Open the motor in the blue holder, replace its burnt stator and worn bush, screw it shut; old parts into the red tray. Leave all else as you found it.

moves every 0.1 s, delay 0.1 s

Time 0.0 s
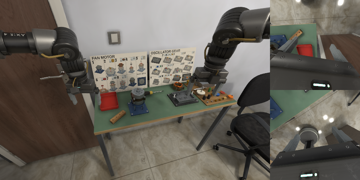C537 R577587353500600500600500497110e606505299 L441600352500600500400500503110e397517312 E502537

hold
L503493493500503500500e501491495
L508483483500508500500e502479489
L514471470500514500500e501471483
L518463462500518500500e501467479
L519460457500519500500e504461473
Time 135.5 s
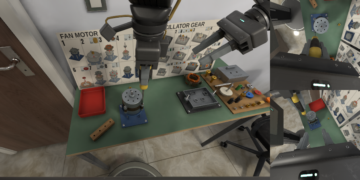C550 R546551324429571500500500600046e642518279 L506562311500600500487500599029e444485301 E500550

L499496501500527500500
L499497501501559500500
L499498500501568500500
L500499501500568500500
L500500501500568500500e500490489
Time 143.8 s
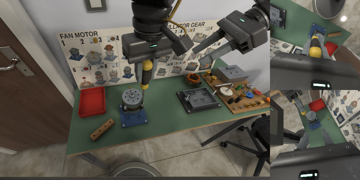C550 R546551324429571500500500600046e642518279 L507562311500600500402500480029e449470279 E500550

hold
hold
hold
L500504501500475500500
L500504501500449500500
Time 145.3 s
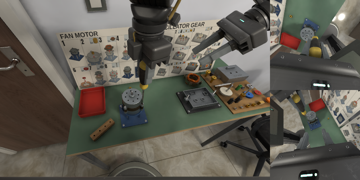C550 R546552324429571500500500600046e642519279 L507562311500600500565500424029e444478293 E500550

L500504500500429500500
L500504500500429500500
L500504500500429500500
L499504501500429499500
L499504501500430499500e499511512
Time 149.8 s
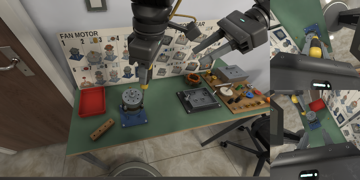C550 R546551324429571500500500600046e642518279 L507562311500600500482500402029e446474288 E500550

L499504501500430499500e495509515
L499504501500429499500e495511516
L499504501500429499500
L499504501500430500500
L500504501500429500500
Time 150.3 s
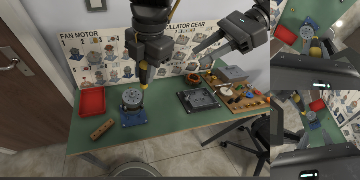C550 R546551324429571500500500600046e642518279 L507561311500600500580500441029e444478294 E500550

L500504501500429500500
L499504501500429499500e498511513
L499504500500429499500e497510512
L499504500500429499500
L500504500500429500500e500506508
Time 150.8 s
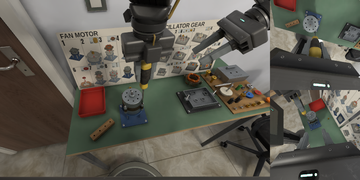C550 R546551324429571500500500600046e642518279 L507561311500600501588500548029e444483299 E500550

L500504501500430500500e501504504
L500504501500430500500e501502502
L500502500500429500500e501501500
L500500501500429500500
L500498501500456500500
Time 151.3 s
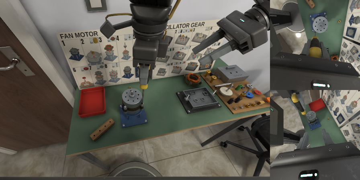C550 R546551324429571500500500600046e642518279 L507561311500600500495500600029e444483299 E500550

L499496501500504500500
L499496500501546500500
L499497500501565500500
L500499500501569500500
L501500501500569500500
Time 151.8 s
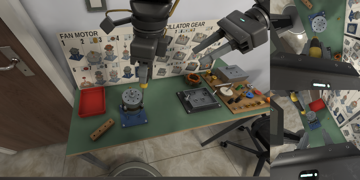C550 R546551324429571500500500600046e642518279 L506560311500600501548500588029e444481297 E500550

L500500501500569500500
L500499501500569500500e501490487
L500499500500569500500
L501499500500570500500
L501500500500569500500e503490487
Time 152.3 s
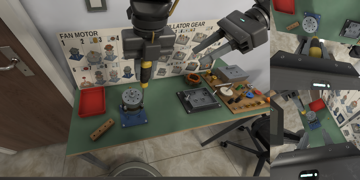C550 R546551324429571500500500600046e642518279 L507560311500600500600500494029e445477292 E500550

L501500500500569500500
L500500499500569500500
L500500499500569500500
L500499499500569500500e504491485
L501499500500569500500
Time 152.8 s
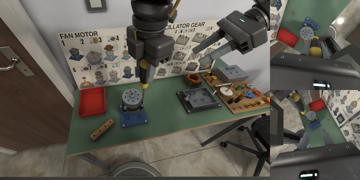C550 R546552324429571500500500600046e642518279 L507561311500600500538500408029e446473285 E500550

L501499499500569500500
L500500499499569500500e506492485
L500500499499569500500
L499500499500569500500e504496490
L499502499500569500500
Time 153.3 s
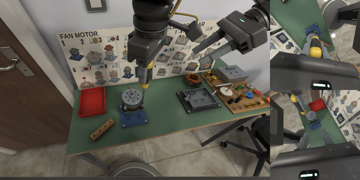C550 R546552324429571500500500600046e642519279 L507561311500600500433500426029e449470279 E500550

L499505499500569500500e502500498
L499506500500555500500e504499498
L500505499500532500500
L500504500
hold
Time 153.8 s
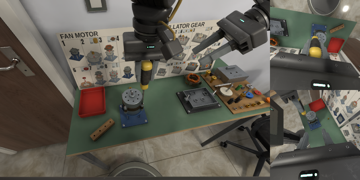C550 R546552324429571500500500600046e642519279 L507562311500600500401500490029e451469277 E500550

hold
L499504501499474500500
L499504501499449500500
L499504501499432500500
L499504501500430500500
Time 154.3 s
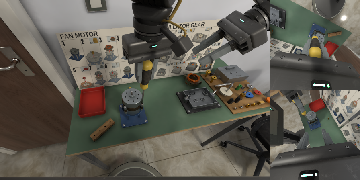C550 R546552324429571500500500600046e642519279 L507562311500600500418500443029e449471281 E500550

L499504501500430500500
L499504501500429500500e494509516
L499504501500429499500e494509515
L499504501500430499500e494509515
L500504501500430499500e495510516
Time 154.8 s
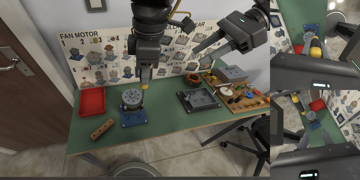C550 R546552324429571500500500600046e642519279 L507561311500600500515500401029e446474287 E500550

L500504501500429500500
L500504501500429500500
L499504501500429499500
L499504501500430499500
L499504501500429499500e496511514
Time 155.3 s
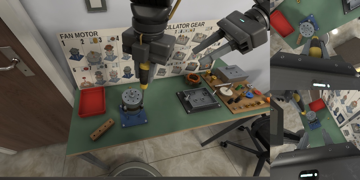C550 R546552324429571500500500600046e642519279 L507561311500600500596500471029e444479294 E500550

L500504501500429499500
L500504501500429500500
L500504501500429500500
L500504501500429500500e499511512
L499504500500429499500e499504504
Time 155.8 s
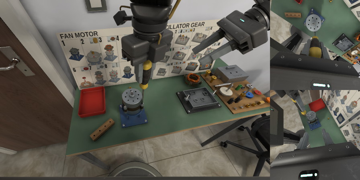C550 R546551324429571500500500600046e642518279 L506561311500600500567500574029e444483299 E500550

L499503500500429500500e499502503
L500501500501429500500e500499499
L500498500500438500500e501498498
L500497501500480500500
L499496501500527500500
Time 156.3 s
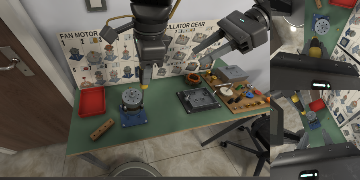C550 R546551324429571500500500600046e642518279 L506561311500600500481500598029e444482298 E500550

L499497500501559500500
L500498500501567500500
L500499501500569500500
L500500501500569500500
L500500501500569500500
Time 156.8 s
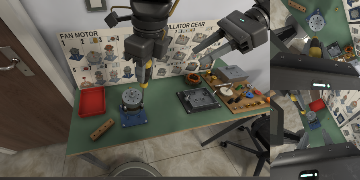C550 R546551324429571500500500600046e642518279 L506560311500600500574500567029e444479294 E500550

L500500500500569500500e502490487
L501499500500569500500
L501499500500569500500
L501500500500569500500e503491486
L500500500500569500500
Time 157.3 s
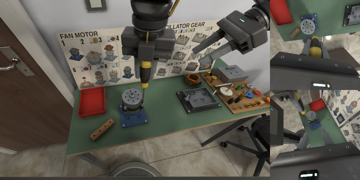C550 R546552324429571500500500600046e642518279 L507560311500600500592500461029e446475288 E500550

L500499500500569499500
L500499499500569499500
L500500499500569500500e506492484
L500500499500569500500
L501499499500569500500
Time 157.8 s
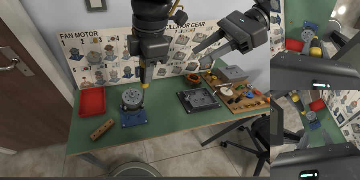C550 R546551324429571500500500600046e642518279 L507560311500600500505500400029e448471281 E500550

L501499499500569500500e504495491
L499500499500569500500
L499501499500569500500e501499498
L499504499500569500500e500501502
L500507499500565500500
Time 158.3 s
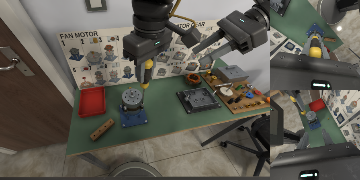C550 R546552324429571500500500600046e642518279 L507561311500600500412500452029e449470278 E500550

L499506500500544500500
hold
L500504500500505500500
hold
hold
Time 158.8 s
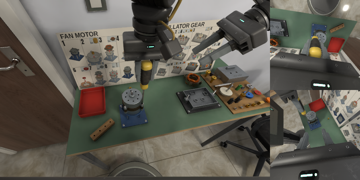C550 R546552324429571500500500600046e642519279 L507561311500600500401500490029e450469278 E500550

hold
L500504501499474500500
L500504501499449500500
L499504501499433500500
L499504501500431499500
L499504501500430499500
